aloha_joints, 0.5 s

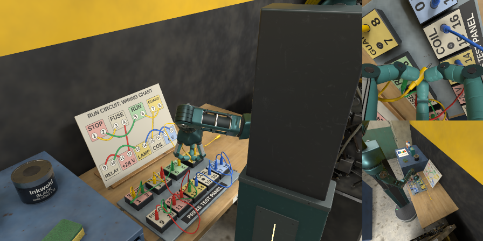R joints -117 14 89 -43 -103 -95, -22 363 104, 3 0 -100, -92 -39 -3, 10, tips 0 -14 136, 10 6 135, -12 7 136. Torso joints 820. Base. Camera -763 -89 757, 73 48 -48, 53 -85 -4
[-2.051, 0.236, 1.552, -0.747, -1.793, -1.662, 0.07, 0.000, -0.014, 0.136, 0.010, 0.006, 0.135, -0.012, 0.007, 0.136, 0.820, 0.000, 0.000, 0.000]

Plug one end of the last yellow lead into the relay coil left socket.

[-2.049, 0.226, 1.357, -0.694, -1.652, -1.486, 0.00, 0.000, -0.010, 0.133, 0.010, 0.006, 0.136, -0.007, 0.002, 0.131, 0.820, 0.000, 0.000, 0.000]
